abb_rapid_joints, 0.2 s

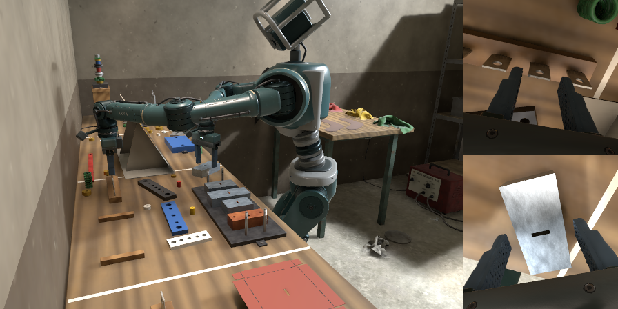R joints 81 3 -96 98 -100 85 26, 349 70 893, 0 0 -100, 94 -35 0, 70. L joints 81 33 -80 49 81 -88 52, 611 319 923, 0 0 -100, 59 -81 0, 41. Torso joints 408. Base. Camera -95 1326 1344, 25 -92 -30, -96 -26 1
T_ROB_R: MoveAbsJ [80.7,3.5,-95.8,97.9,-100.3,85.2,25.9], vmax, fine, tool0;
T_ROB_R: g_MoveTo 70.5;
T_ROB_L: MoveAbsJ [80.7,33.1,-80.4,49.4,81.4,-88.4,52.0], vmax, fine, tool0;
T_ROB_L: g_MoveTo 40.5;
Set_torso [408.0];
Set_base [0.0,0.0,0.0];

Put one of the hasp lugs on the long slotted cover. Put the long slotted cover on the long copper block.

T_ROB_R: MoveAbsJ [79.4,3.5,-97.2,97.4,-101.8,83.9,25.8], vmax, fine, tool0;
T_ROB_L: MoveAbsJ [79.1,33.0,-80.3,49.0,80.9,-86.8,51.7], vmax, fine, tool0;
